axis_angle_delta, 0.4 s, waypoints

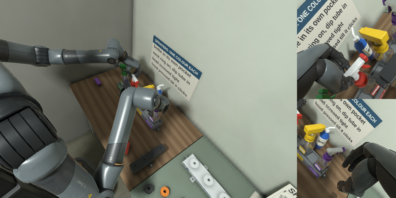R 497 -278 288, -1 0 -100, 100 0 -1, 33, tips 17 22 123, 26 72 124, 6 71 124, -15 71 121. L 654 9 219, 1 0 -100, -79 61 0, 11, tips 19 -33 123, 25 -63 124, 6 -59 124, -13 -56 121. Base. Camera 99 -500 907, 53 36 -77, 64 -76 9

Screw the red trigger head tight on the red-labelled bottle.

right position: -0.1 0.0 0.0; thumb: 0.0 0.0 0.0; index: 0.0 0.0 0.0; middle: 0.0 0.0 0.0; ring: 0.0 0.0 0.0
left position: -0.1 0.0 0.1; rotation: 0.01 0.00 -1.00 19.3; gripper: 0.0; thumb: 0.2 -3.0 -1.4; index: -0.2 2.0 -0.8; middle: 0.0 1.3 -0.7; ring: 0.0 0.0 0.0
base: 0.0 0.0 0.0
